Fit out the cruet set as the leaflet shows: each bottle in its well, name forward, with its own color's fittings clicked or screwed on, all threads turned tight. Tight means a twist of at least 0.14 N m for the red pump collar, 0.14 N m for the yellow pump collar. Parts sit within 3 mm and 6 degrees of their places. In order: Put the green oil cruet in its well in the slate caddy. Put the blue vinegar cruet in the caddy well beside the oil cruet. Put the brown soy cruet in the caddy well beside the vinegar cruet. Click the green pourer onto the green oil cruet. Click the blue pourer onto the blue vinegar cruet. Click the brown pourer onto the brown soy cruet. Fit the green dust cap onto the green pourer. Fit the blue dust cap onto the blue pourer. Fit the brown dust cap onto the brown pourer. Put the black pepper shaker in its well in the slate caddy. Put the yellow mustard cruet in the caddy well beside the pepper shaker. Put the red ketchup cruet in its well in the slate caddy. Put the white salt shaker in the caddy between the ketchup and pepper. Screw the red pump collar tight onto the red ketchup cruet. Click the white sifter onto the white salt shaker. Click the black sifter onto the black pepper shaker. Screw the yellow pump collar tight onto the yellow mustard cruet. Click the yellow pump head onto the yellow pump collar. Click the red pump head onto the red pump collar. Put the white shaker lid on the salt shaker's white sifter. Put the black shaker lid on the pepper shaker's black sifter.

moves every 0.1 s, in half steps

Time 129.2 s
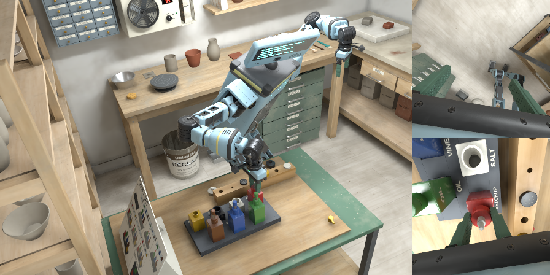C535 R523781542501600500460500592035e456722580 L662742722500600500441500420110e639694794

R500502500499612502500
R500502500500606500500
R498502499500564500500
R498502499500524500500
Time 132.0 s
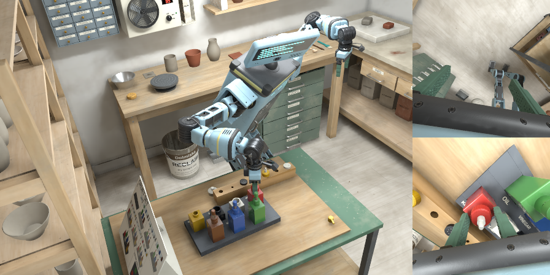C535 R523781542499600500504500400046e456723580 L662742722500600500441500420110e639694794

R501500498500386500500e500504500
R501500498500388500500
R500500500502390501500
R500500500502388501500
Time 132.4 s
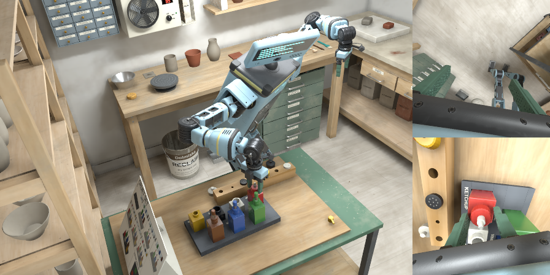C535 R523781542500600499576500436046e456723580 L662742721500600500441500420110e639695794

R500502500500388500500
R500500500500388500500e498504501
R500500500500388500500
R500500500502388501500
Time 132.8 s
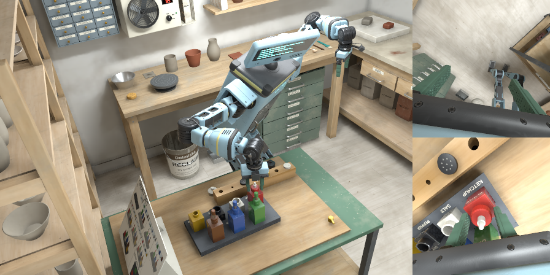C535 R523782542500600499599500514046e455723580 L662742721500600500441500420110e639695794

R500500500502388501500
R500500500501388498500
R500500500501396498495e498506501
R500500500500434500500
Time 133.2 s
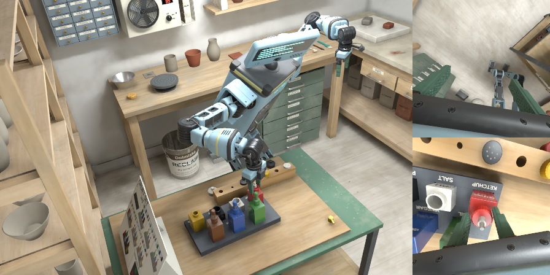C535 R523781542501600500561500579041e455724580 L662742722500600500441500420110e639695794

R500500500500476500495
hold
R500500500500500500495
hold
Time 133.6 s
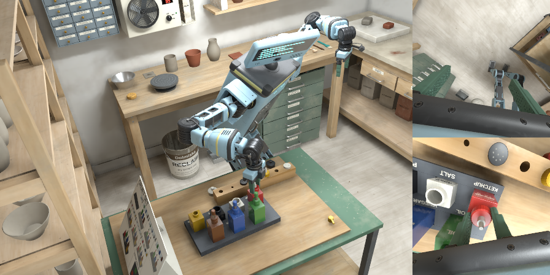C535 R523781542501600500557500582035e455724580 L662742722500600500441500420110e639695794

R500500500500508500500
R500502500500548500500
R500504500500588500500
R500504500500608500500
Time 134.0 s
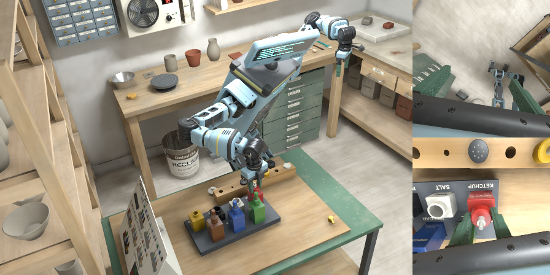C535 R523781542501600500587499550035e455724580 L662742722500600500441500420110e639695794

R498504499500612500500
R498504499500612500505
R498504499499612502500e501504498
R498504499498612501500
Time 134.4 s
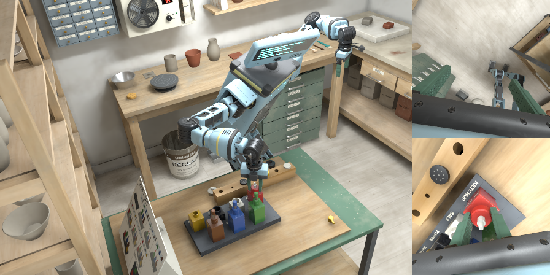C535 R523782542500600500595499469035e455723580 L662742722500600500441500420110e639694794

R499504498498614501500
R498504499500614500500
R498504499500612500500
R498504499500612500500
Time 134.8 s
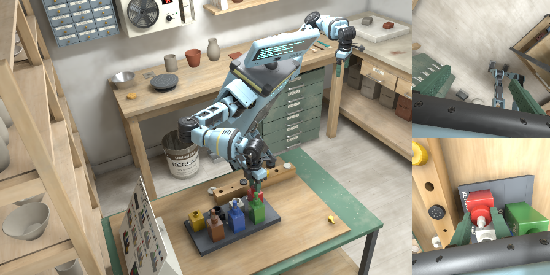C535 R523782542500600500541500409035e456723580 L662742722500600500441500420110e639694794

R500504500499612502500e501506498
R498504499499612502500
R498504499500612500500
R498504499498612499500
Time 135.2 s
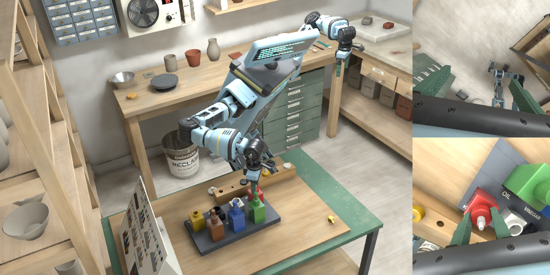C535 R523782542500600500459500409035e456723580 L662742722500600500441500420110e639695794

R498504499498614501500
R499504498499612502500
R499504498499612502500e501506498
R498504499498612501500
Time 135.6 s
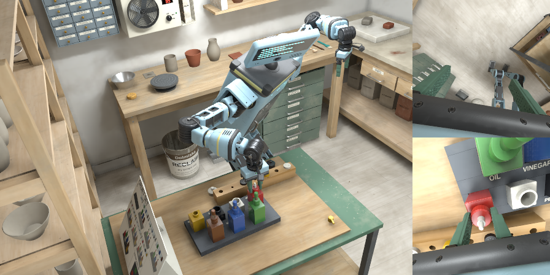C535 R523782542500600501405500469035e456723580 L662742722500600500441500420110e639694794

R498504499498612501500
R498504499499614502500
R498504499499614502500
R498504499499612502500
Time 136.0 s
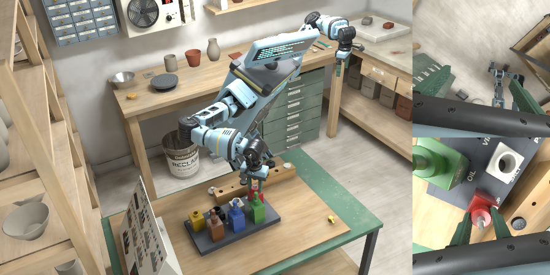C535 R523782542500600501414500551035e456722580 L662742722500600500441500420110e639694794

R498504499499612502500e500502500
R498504499499612502500
R498504499499612502500
R498504499500612500500
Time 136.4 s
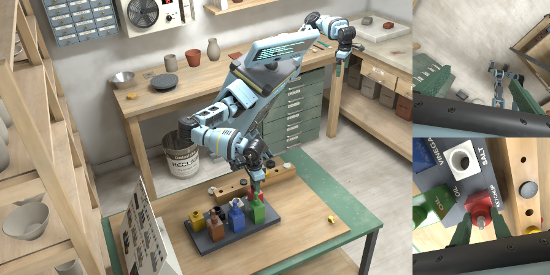C535 R523782542501600501479500598035e456722580 L662742722500600500441500420110e639695794

R498504499500604500500e500502500
R500504500499566502500
R500504500499524502500
R498502499500504500500
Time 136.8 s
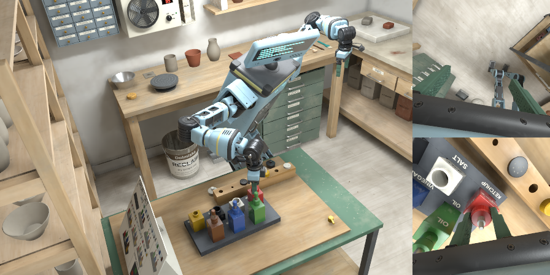C535 R523782542501600500519500598035e456722580 L662742722500600500441500420110e639695794

hold
R498504499500500500511
hold
hold
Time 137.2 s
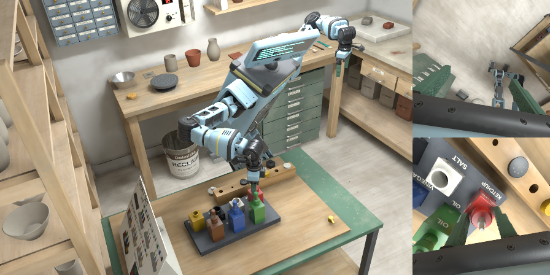C535 R523783542501600500520499598046e456722580 L662742721500600500441500420110e639695794

hold
R502498501500492500500
R502498501500454500500
R500498500500412500500
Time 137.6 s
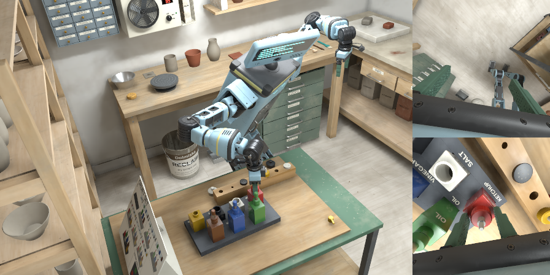C535 R523782542501600500496500600046e456722580 L662742722500600500441500420110e639695794

R500498500500394500500
R500498500500390500500
R500500500502390501500
R500500500502390501500
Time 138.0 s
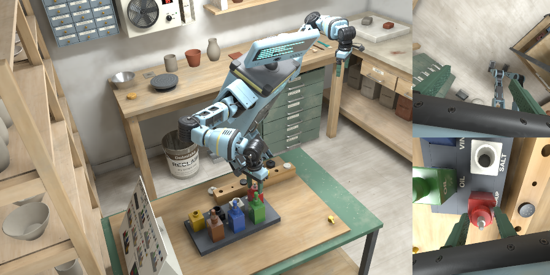C535 R523782542500600501424499565046e456722580 L662742722500600500441500420110e639695794

R500500500500390500500e501508498
R500500500500390500500
R500500500500390500500
R500500500502390501500
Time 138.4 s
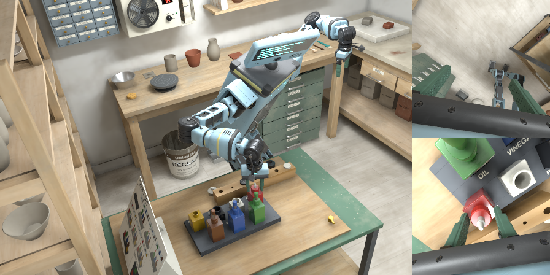C535 R523782542500600500401500489046e456723580 L662742721500600500441500420110e639695794

R500500500502390501500
R500500500502390501500
R500500500500390500500e498504501
R500500500500390500500
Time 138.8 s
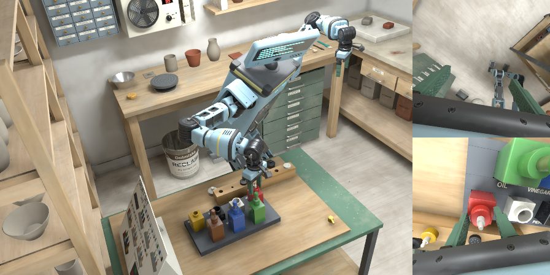C535 R523782542499600500440499420046e456723580 L662742721500600500441500420110e639695794

R500500500500390500500
R501500498500390500500
R500500500502390501500
R500500500502390501500
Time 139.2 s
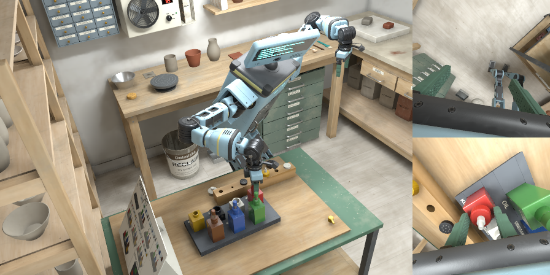C535 R523782542499600500518500402046e456723580 L662742721500600500441500420110e639695794

R500500500500390500500e498504501
R500500500500390500500
R500500500500390500500
R500502500502390501500
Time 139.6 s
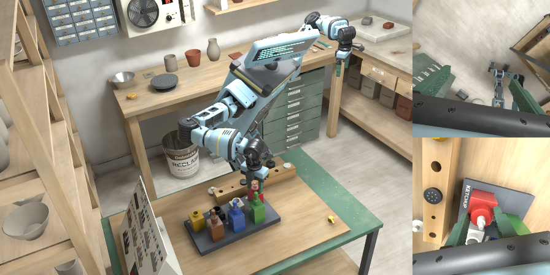C535 R523782542500600499585500447046e456723580 L662742721500600500441500420110e639695794

R500500500502390501500
R500500500500398500495e498504501
R500500500500434500500
R500500500500476500495
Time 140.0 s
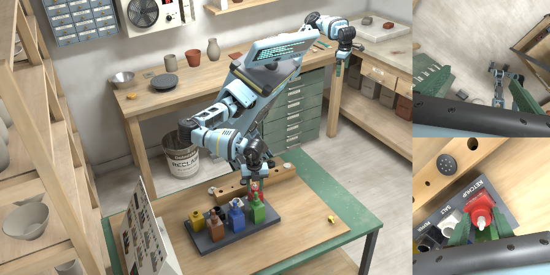C535 R523782542500600499600500504040e456724580 L662742722500600500441500420110e639695794

R501500498500496500495
hold
R500500500500502500495
hold
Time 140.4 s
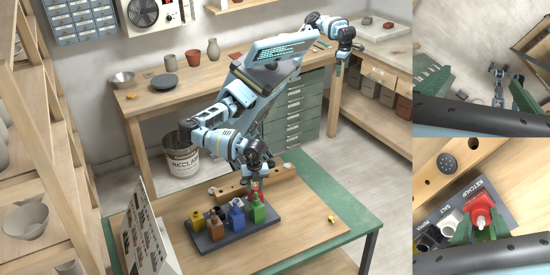C535 R523782542500600499600500503035e456724580 L662742721500600500441500420110e639695794

hold
R500500500500508500500
R500500500500548500495
R500502500500592500500
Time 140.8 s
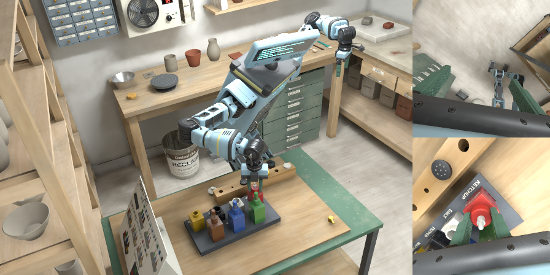C535 R523782542500600499598500479035e456724580 L662742721500600500441500420110e639695794

R500502500498614499500
R500502500498616499500
R500502500498618499500e498502501
R500502500498616499500
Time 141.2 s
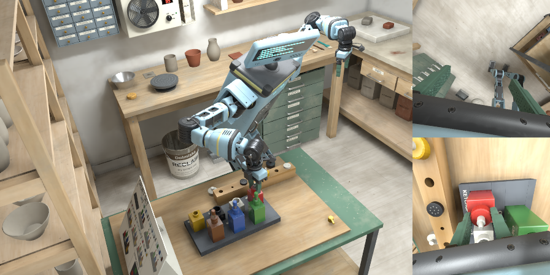C535 R523782542500600500547500412035e456723580 L662742722500600500441500420110e639695794

R500502500498616499500
R501502498498618499500
R501502498498618499500
R501502498498618501500e501504498
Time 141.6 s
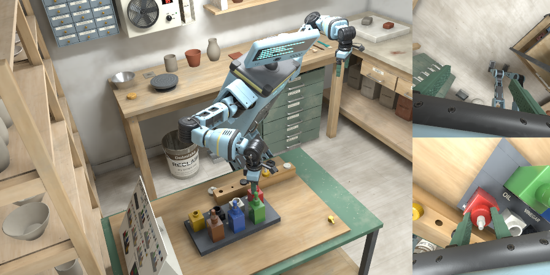C535 R523782542500600501463500407035e456723580 L662742722500600500441500420110e639695794

R501502498498618501500
R499502498498618501500
R498502499498618501500
R499502498498616501500
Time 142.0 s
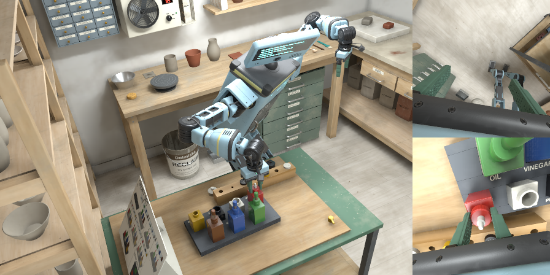C535 R523783542500600501405500469035e456723580 L662742722500600500441500420110e639694794

R499502498499616502500e501506498
R498502499499618502500
R498502499499618502500
R498502499499618502500
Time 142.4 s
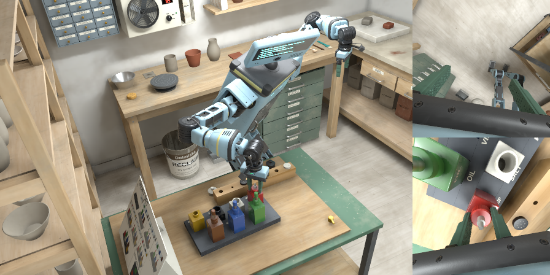C535 R523783542501600501415500553035e456723580 L662742722500600500441500420110e639694794

R498502499499618502500
R498502499499618502500
R498502499499618502500
R500500500500612500500e500502500
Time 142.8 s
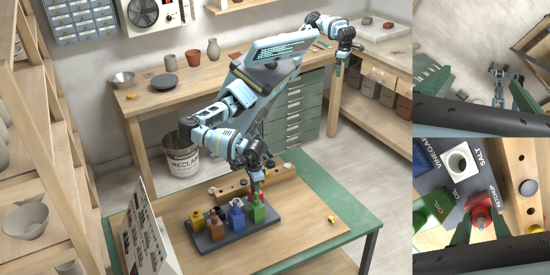C535 R523783542500600501485499599035e456722580 L662742722500600500441500420110e639694794

R500500500498572499500
R501500498
R501500498500506500500
hold
R501500498500504500500
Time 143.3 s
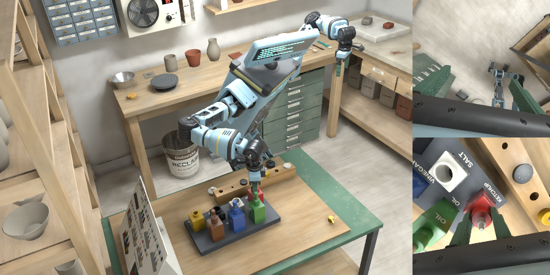C535 R523783542500600500505500600035e456722580 L662742722500600500441500420110e639694794

R501500498500516500500
R501500498500528500500
R501500498498522499500
hold
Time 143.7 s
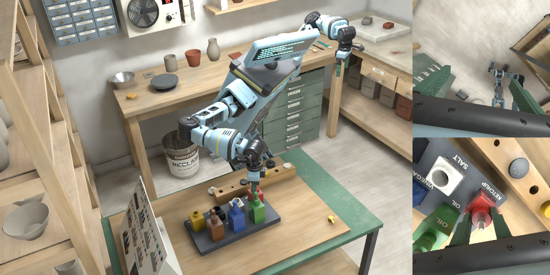C535 R523783542500600500518500598035e456722580 L662742722500600500441500420110e639694794

hold
R501500498500502500511
hold
hold
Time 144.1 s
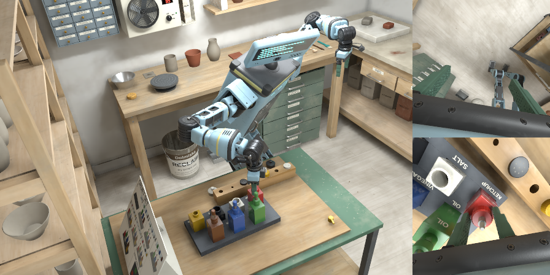C535 R523783542500600500519500598046e456722580 L662742722500600500441500420110e639694794

hold
R499494502
R499468502
R503438503500496500503
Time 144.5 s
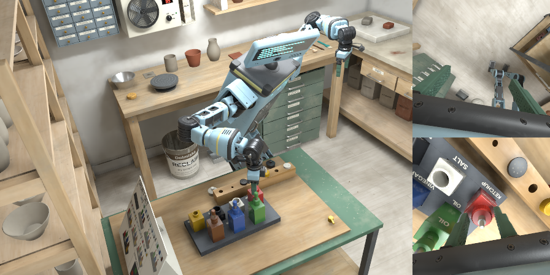C535 R523780542500600500520500598046e456721580 L662742721500600500441500420110e639694794

R519428520500482500500
R538436542500466500500
R561472565500446500500
R577508582502428501500
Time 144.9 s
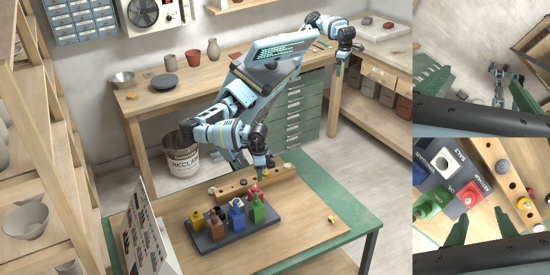C535 R530768551501600499495501600049e458724578 L662742722500600500441500420110e639694794

R585528590502422501500
R585530590502422501500
R585532590502422501500
R583536590500424500500e593572457
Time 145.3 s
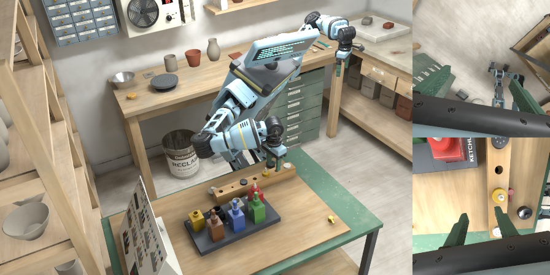C535 R548774570500600500440500580049e474738567 L662742721500600500441500420110e639694794

R580542587500426500500
R575544581500430500500e596558475
R554548559502448501500e570536486
R532546534500470500500e537520496
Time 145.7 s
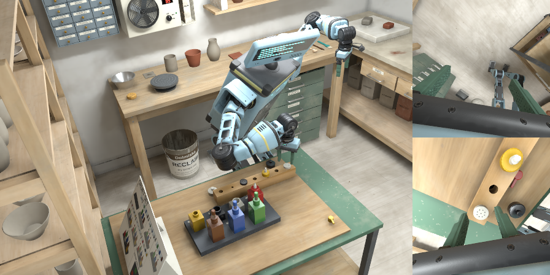C535 R563783586499600499409500542049e493750562 L662742722500600500441500420110e639694794

R513528514501488498500
R503510505
hold
R500500500
